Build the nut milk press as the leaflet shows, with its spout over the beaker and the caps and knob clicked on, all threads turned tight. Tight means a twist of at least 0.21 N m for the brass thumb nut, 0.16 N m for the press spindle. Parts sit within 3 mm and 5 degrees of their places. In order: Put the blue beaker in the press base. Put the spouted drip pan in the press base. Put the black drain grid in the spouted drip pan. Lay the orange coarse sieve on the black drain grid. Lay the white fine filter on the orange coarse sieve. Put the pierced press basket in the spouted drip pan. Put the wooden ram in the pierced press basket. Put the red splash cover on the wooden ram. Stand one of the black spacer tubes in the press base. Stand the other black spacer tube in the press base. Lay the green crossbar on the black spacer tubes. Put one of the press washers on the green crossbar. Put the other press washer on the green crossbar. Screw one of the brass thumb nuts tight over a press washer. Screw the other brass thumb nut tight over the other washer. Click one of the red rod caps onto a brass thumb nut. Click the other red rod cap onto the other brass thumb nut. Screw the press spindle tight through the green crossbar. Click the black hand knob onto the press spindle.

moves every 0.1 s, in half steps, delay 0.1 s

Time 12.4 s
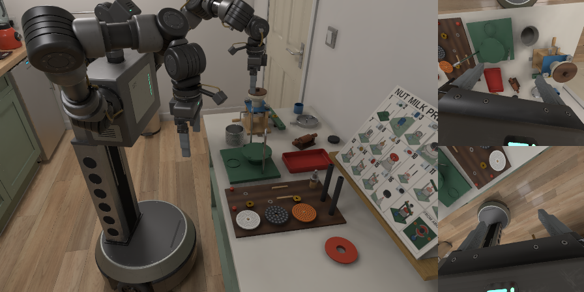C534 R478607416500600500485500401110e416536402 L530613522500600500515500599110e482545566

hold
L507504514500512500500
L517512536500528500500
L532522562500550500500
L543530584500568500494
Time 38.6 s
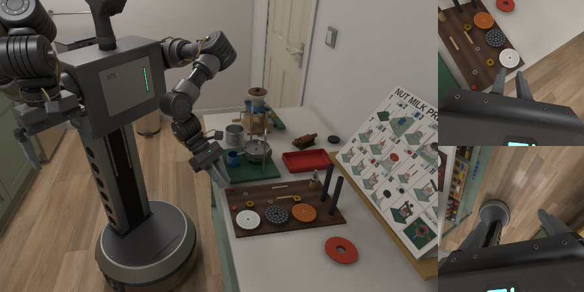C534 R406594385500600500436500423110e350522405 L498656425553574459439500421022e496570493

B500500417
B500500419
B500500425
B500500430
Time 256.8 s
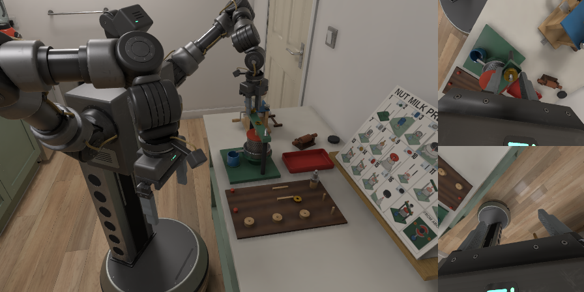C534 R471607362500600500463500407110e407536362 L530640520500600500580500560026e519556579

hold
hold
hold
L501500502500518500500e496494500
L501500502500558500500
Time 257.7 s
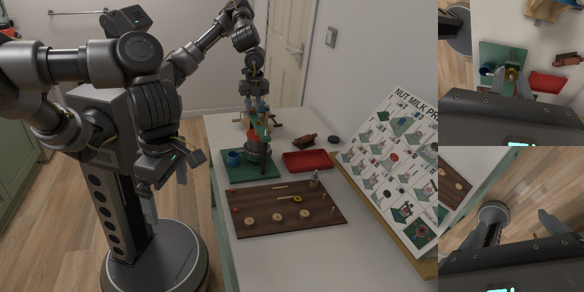C534 R470607362500600500463500407110e407536362 L530640520500600500600500502025e519556579

L503500501500622500500e497494504
L503500501498622501500
L503500501500610500500
L503500501499580498500
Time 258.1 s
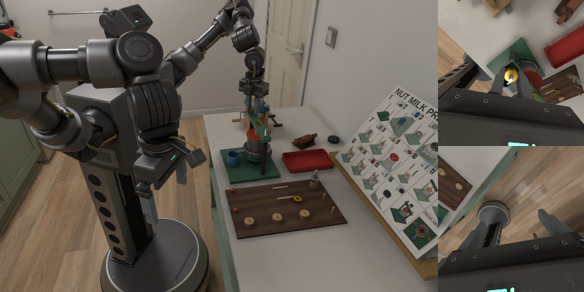C534 R470607362500600500463500407110e407536362 L530640520499600500570500429025e518555579

L503500501499556498500e496496500
L504500500499544498500
L504500500499542498500
L504500500499540498500
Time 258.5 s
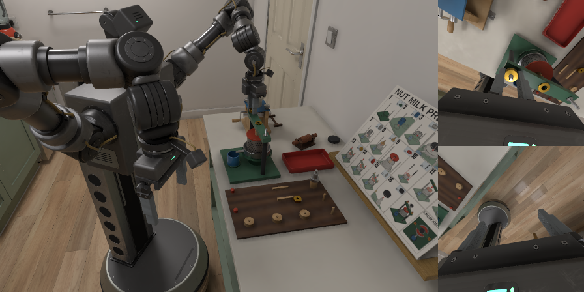C534 R470607362500600500463500407110e407536362 L530640520499600500538500407025e518555579

L504500500499550498500
L504500500497578499500e496496502
L504500500497604499500
L504500500497620499500
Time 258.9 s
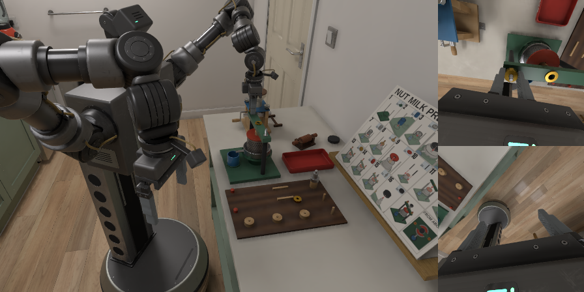C534 R470607362500600500463500407110e407536362 L530640520499600500497500400025e518555579

L504500500499622498500
L504500498497620499500e497496499
L504500498497620499500
L504500498497620499500
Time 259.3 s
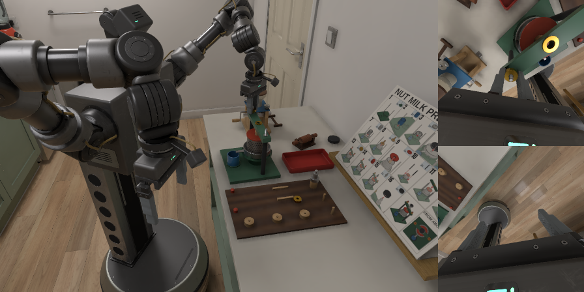C534 R470607362500600500463500407110e407536362 L530640520500600500426500433025e518554579

L504500498498622501500e498500501
L504500498498622501500
L504500498498620501500
L502500499498620501500e498498501
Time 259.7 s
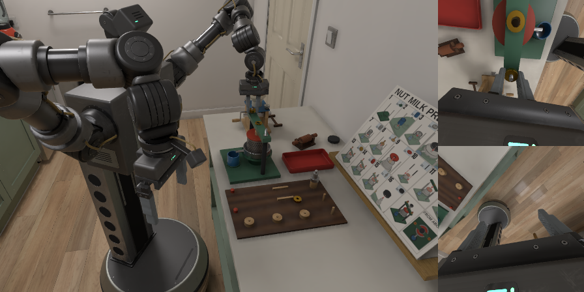C534 R470607362500600500463500407110e407536362 L530640520500600500400500507025e518554579

L502500499498622501500
L502500499498622501500
L502500499498622501500e497496499
L502500499497622499500
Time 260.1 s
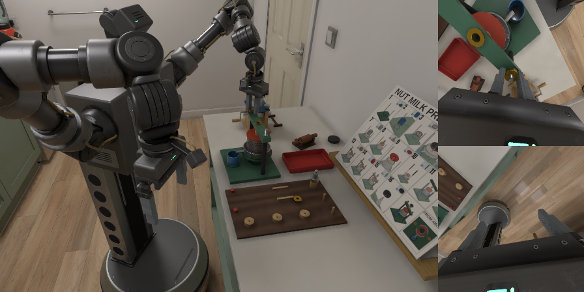C534 R470607362500600500463500407110e407536362 L530640520499600500444500583025e518553579

L502500499499604498500
L502500499499562498500
L502500499500524500500
hold
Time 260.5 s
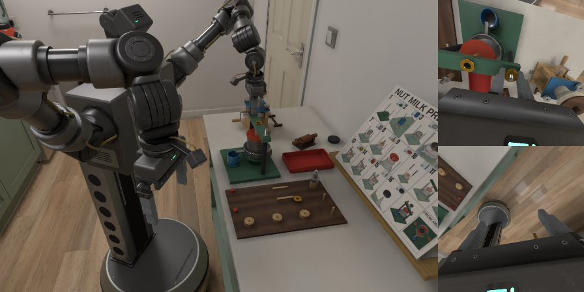C534 R470607362500600500463500407110e407536362 L530640520499600500489500599025e517553578

hold
L502500499500500500511
hold
hold
L500500500
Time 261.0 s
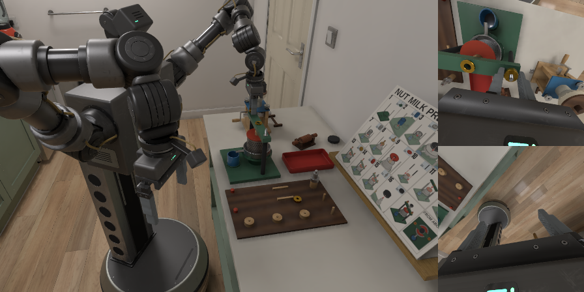C534 R471607362500600500463500407110e407536362 L531640520500600500489500599036e518553578

L498500501500496500500
L498498501500464500500
L500498500500422500500e497500504
L500500500500392500500
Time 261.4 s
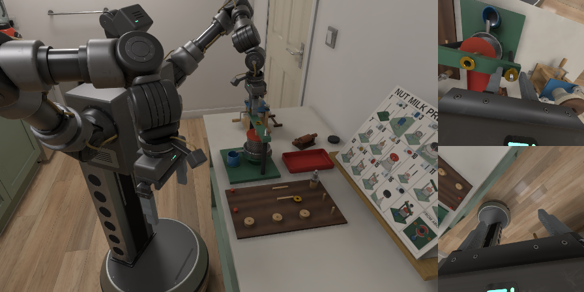C534 R470607362500600500463500407110e407536362 L530640520500600500475500597036e518553578

L500500500500384500500
L500500500500384500500e501500502
L500500500500382500500
L500500500500382500500
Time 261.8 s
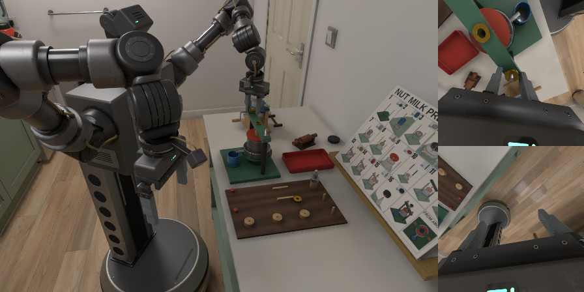C534 R471607362500600500463500407110e407536362 L531640520499600500415500552036e518554579

L500500500500382500500e500502500
L500500500500384500500
L500500500500382500500
L498500501500384500500e500500500
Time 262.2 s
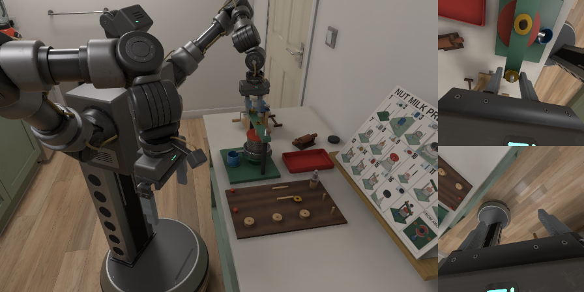C534 R471607362500600500463500407110e407536362 L531640520500600499403500476036e518554579

L498500501501384502500
L500500500501384502500
L500500500500384500500e502502499
L500500500502384499500
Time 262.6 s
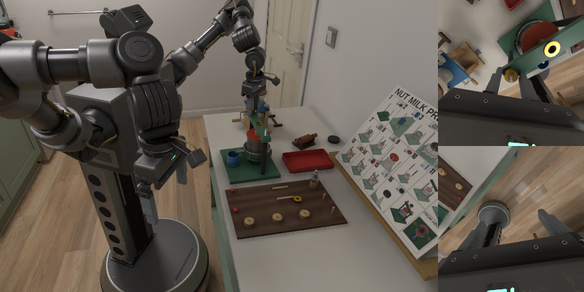C534 R470607362500600500463500407110e407536362 L531640520499600499448499415036e518554579

L500500500500382500500
L500500500500382500500e500502500
L500500500500382500500
L500498500501384502500
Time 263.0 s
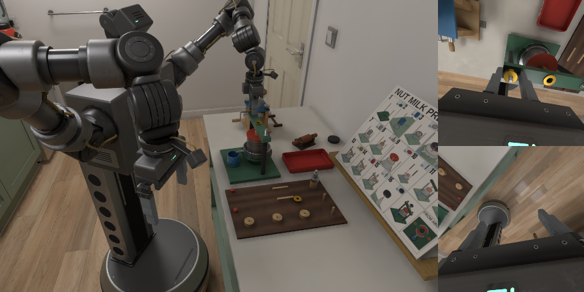C534 R471607362500600500463500407110e407536362 L531640520500600500523500403036e518555579

L500500500501382502500e502502499
L500500500500382500500
L500500500500382500500
L498498501500384500500e500500500
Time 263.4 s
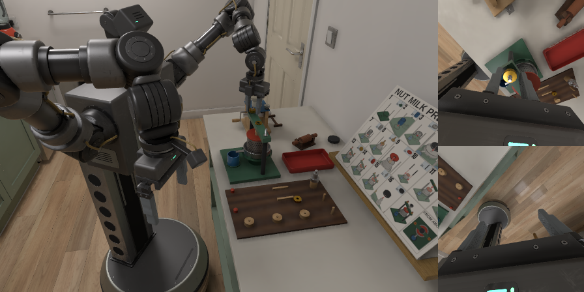C534 R471607362500600500463500407110e407536362 L531640520500600500585500448036e518555579

L498500501501386502500
L500500500501418502500
L500500500500460500500
hold
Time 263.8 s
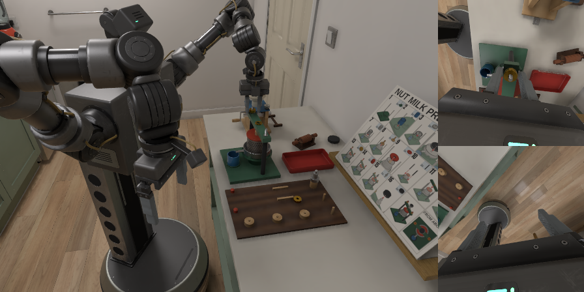C534 R470607362500600500463500407110e407536362 L531640520499600500600501510036e519556579

hold
hold
L500500500500500500464
hold
hold
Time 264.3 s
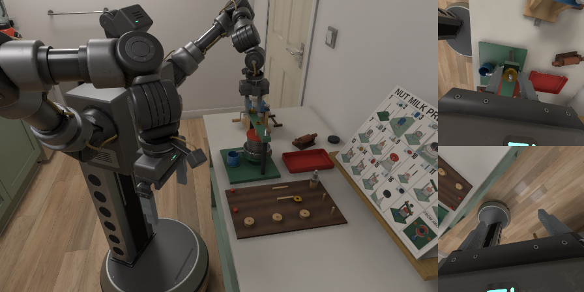C534 R471607362500600500463500407110e407536362 L530640520500600500599500511028e519556580

hold
L502500499500516500500
L502500499500556500500e498496496
L502500499500592500500
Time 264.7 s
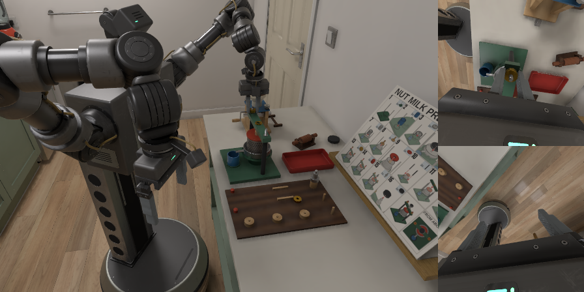C534 R470607362500600500463500407110e407536362 L530640520500600500600500509025e519556580

L502500499500612500500
L502500499500616500500e497496499
L502500499499616498500
L502500499499616498500
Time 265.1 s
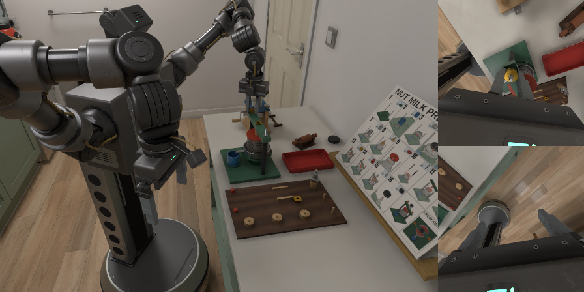C534 R470607362500600500463500407110e407536362 L530640520499600500584500446025e519555579

L502500499499616498500e498496501
L502500499497616499500
L502500499497616499500
L502500499497614499500e496498502
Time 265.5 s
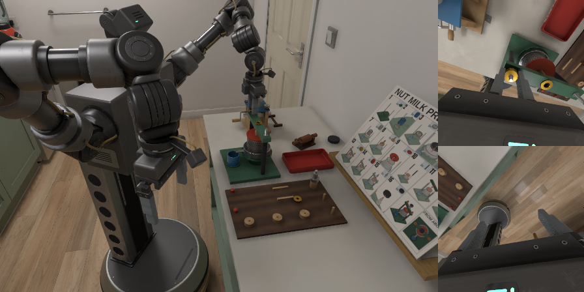C534 R470607362500600500463500407110e407536362 L530640520500600500513500401025e519555579

L502500499497616499500
L502500499498614501500
L502500499498616501500e497500504
L502500499498614501500
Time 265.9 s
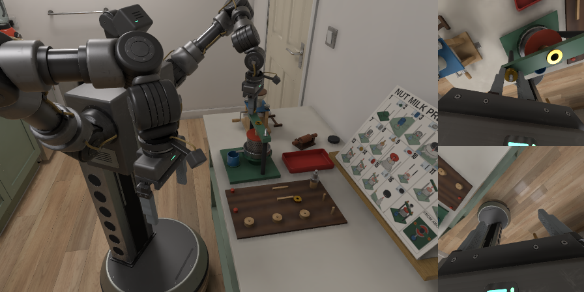C534 R470607362500600500463500407110e407536362 L530640520500600500447500415025e518554579

L502500499498616501500
L502500499498606501500e499498503
L502500499498584501500
L502500499498564501500
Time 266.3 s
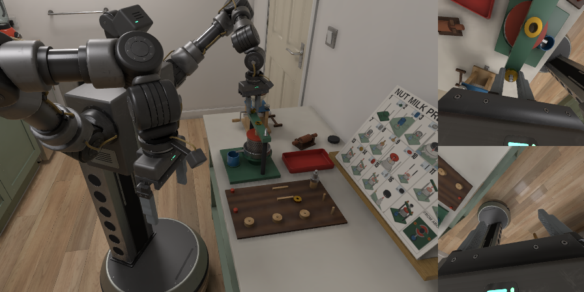C534 R470607362500600500463500407110e407536362 L530640520500600500404500473025e518554579

L502500499498554501500
L502500499498552501500
L502500499498552501500e496498502
L502500499498552501500
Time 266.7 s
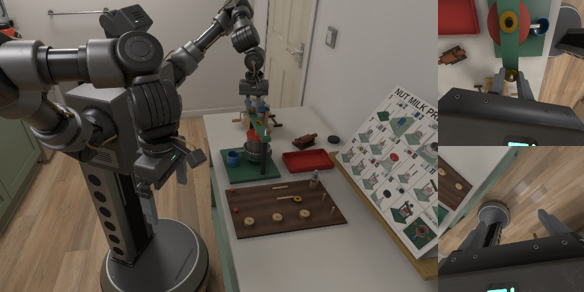C534 R470607362500600500463500407110e407536362 L530640520500600500401500514025e518554579

L502500499498552501500
L502500499498544501500
L502500499500526500500
L502500499500510500500
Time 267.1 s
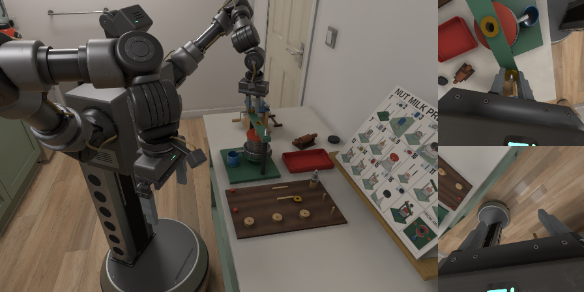C534 R470607362500600500463500407110e407536362 L530640520500600500411500545025e518554579

hold
hold
L502500499500510500500
L502500499500520500500
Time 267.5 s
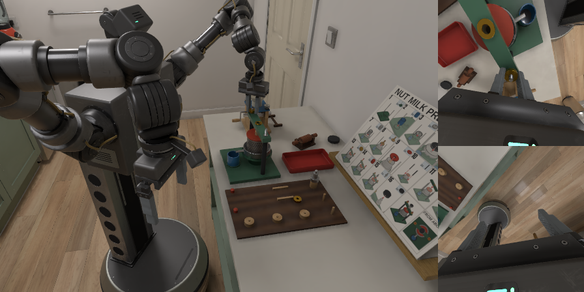C534 R470607362500600500463500407110e407536362 L530640520500600500413500549025e518554579

hold
L502500499500508500500
hold
hold
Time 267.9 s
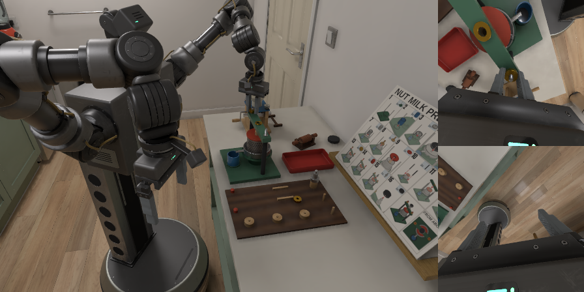C534 R470607362500600500463500407110e407536362 L530640520500600500418500557025e518554579

L502500499500506500500
L502500499500512500500
hold
hold
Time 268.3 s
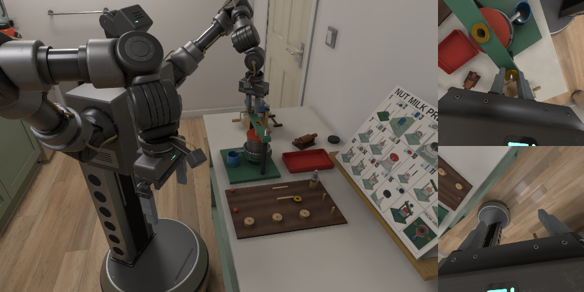C534 R470607362500600500463500407110e407536362 L530640520500600500420500560025e518554579

hold
L502500499500502500511
hold
hold
hold
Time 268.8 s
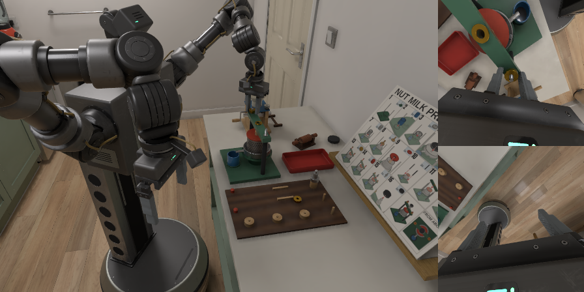C534 R471607362500600500463500407110e407536362 L531640520500600500421500561036e518554579

hold
hold
L500476500
L504454498500498500500e477472502
L518440491500492500500
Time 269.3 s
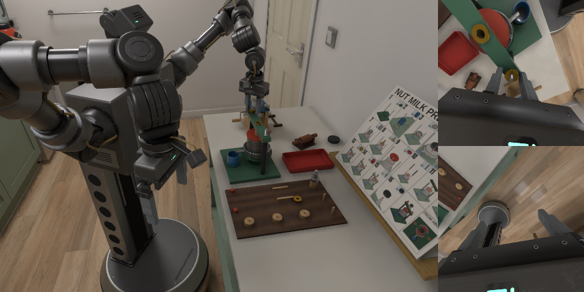C534 R471607362500600500463500407110e407536362 L531638520500600500421500561036e516552579

L537444480500482500500
L566466461500472500500
L587490445500464500500
L587520427500464500500
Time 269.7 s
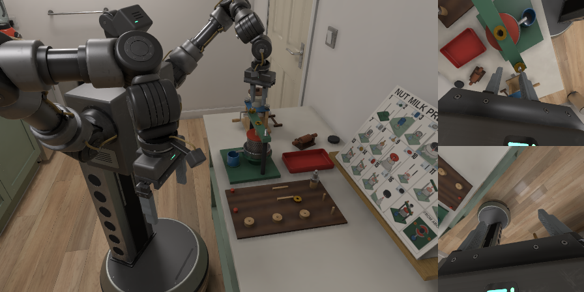C534 R470607362500600500463500407110e407536362 L537628516500600500415500553036e515548574

L572538414500464500503
L549554405499454498500
L536560400501440497500
L526568398501436497500e535544398
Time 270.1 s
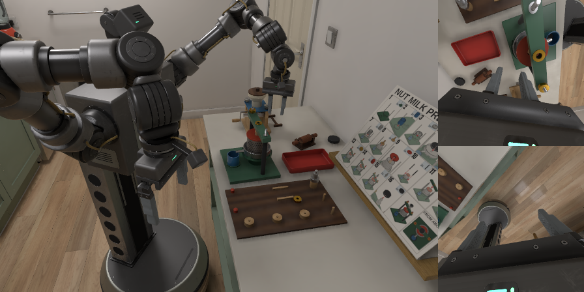C534 R471607362500600500463500407110e407536362 L552634501499600500404499529037e524552556

L522570398499438498500
L518572400499444498500
L516570401500450500500
L516570401500452500500
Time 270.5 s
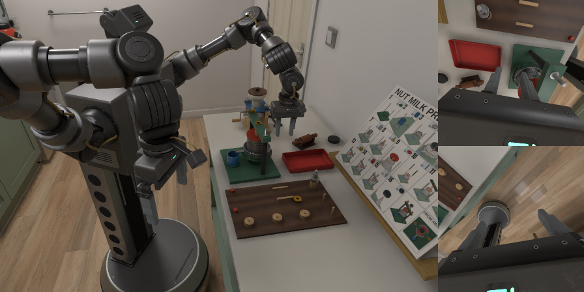C534 R471607361500600500463500407110e407536362 L557647482500600500401500488039e530562536

L516570401499452498503
L516572401499452498500
L516570401499454498500
L516570401499454498500
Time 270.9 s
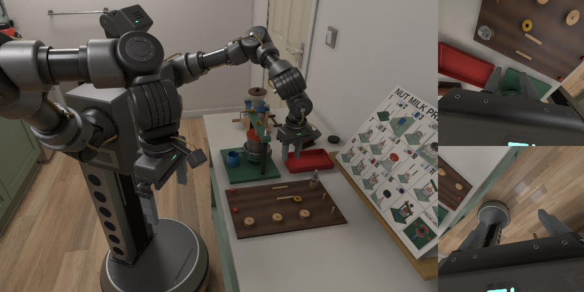C534 R471607362500600500463500407110e407536362 L561662461499600500411500454042e531578510

L516568404499454498500
L514560418499460498500
L510546438499470498500
L506524466499484498500
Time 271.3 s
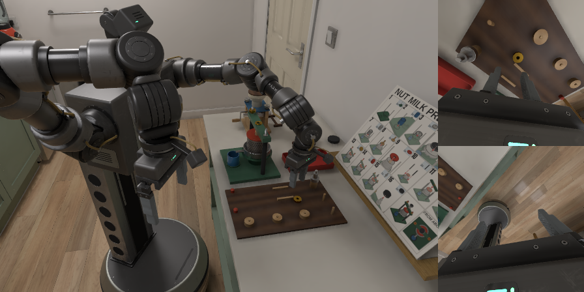C534 R471607362500600500463500407110e407536362 L564673445499600500426500433042e526590493

hold
hold
hold
hold
